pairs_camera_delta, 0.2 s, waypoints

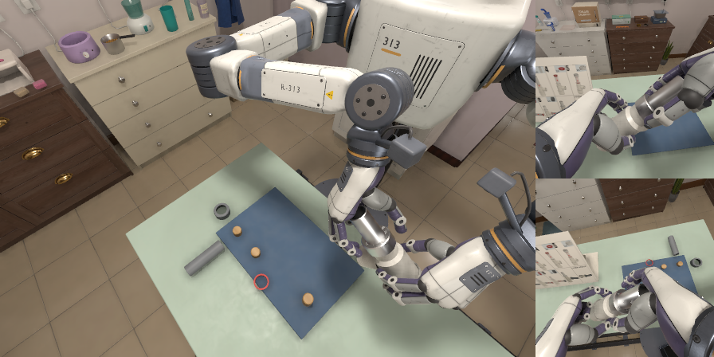R 177 96 420, 60 72 35, -80 51 33, 62, tips 15 8 124, 23 85 125, 6 85 125, -10 40 64, -21 39 59. L 219 143 440, -31 12 94, 59 -75 29, 44, tips 12 -17 124, 25 -76 126, 6 -77 126, -10 -42 56, -22 -41 51. Base. Camera 1529, -4 -56 -83

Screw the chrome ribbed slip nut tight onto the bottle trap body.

R: position x=-1 y=-1 z=-1 rotation rx=-17.7 ry=-21.1 rz=-10.1 grip=+1 thumb thumb_x=+0 thumb_y=-1 thumb_z=+0 index index_x=+0 index_y=+0 index_z=+0 middle middle_x=+0 middle_y=+0 middle_z=+0 ring ring_x=+0 ring_y=+0 ring_z=+1 little little_x=+0 little_y=+0 little_z=+1 | L: position x=+0 y=-1 z=-1 grip=-15 thumb thumb_x=+6 thumb_y=-40 thumb_z=-14 index index_x=-3 index_y=+19 index_z=-4 middle middle_x=-1 middle_y=+21 middle_z=-7 ring ring_x=+0 ring_y=+0 ring_z=+0 little little_x=+1 little_y=+1 little_z=+0 | base forward=+0 left=+0 turn_left=+0.0
